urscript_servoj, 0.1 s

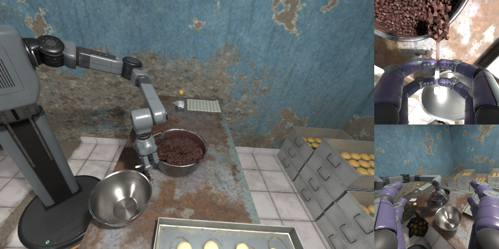R joints 33 28 -2 108 113 -83 61, 617 -74 584, -1 100 -7, 98 -1 -22, 151, tips 22 -87 176, 22 87 176, -22 87 176, -22 -87 176. L joints 50 67 -60 91 -109 83 9, 584 383 175, 1 7 -100, 98 -22 0, 1, tips 22 11 156, 22 -9 156, -22 -11 156, -22 13 156. Torso joints 769. Camera 1092 71 827, -55 61 -57, 70 71 8
servoj([0.5759, 0.4804, -0.0356, 1.8898, 1.9809, -1.4533, 1.0700]) # right
rq_move(0) # right
set_thumb([0.022, -0.087, 0.176]) # right
set_index([0.022, 0.087, 0.176]) # right
set_middle([-0.022, 0.087, 0.176]) # right
set_ring([-0.022, -0.087, 0.176]) # right
servoj([0.8707, 1.1774, -1.0505, 1.5934, -1.8941, 1.4523, 0.1493]) # left
rq_move(254) # left
set_thumb([0.022, 0.011, 0.156]) # left
set_index([0.022, -0.009, 0.156]) # left
set_middle([-0.022, -0.011, 0.156]) # left
set_ring([-0.022, 0.013, 0.156]) # left
set_torso([0.769])

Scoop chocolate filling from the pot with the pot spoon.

servoj([0.8995, 1.0680, -1.0499, 1.5602, -1.9393, 1.5108, 0.3520]) # left
rq_move(255) # left
set_thumb([0.022, 0.008, 0.154]) # left
set_index([0.022, -0.004, 0.153]) # left
set_middle([-0.022, -0.005, 0.153]) # left
set_ring([-0.022, 0.009, 0.154]) # left
